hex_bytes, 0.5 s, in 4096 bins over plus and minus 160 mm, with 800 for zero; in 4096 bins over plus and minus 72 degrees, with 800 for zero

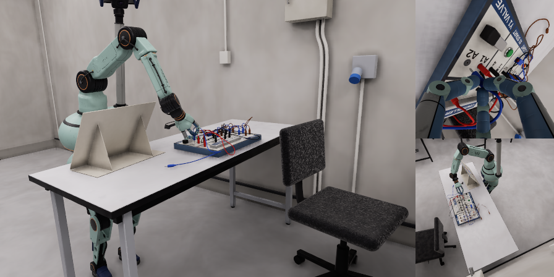R -84 328 1497, 36 71 61, 38 -71 60, 7, tips 0 -17 146, 8 2 143, -9 2 143. Base. Camera 1174, -1 23 97, 100 3 0

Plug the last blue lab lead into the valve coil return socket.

800800800800800800FFF800800800800800800800800800800800800
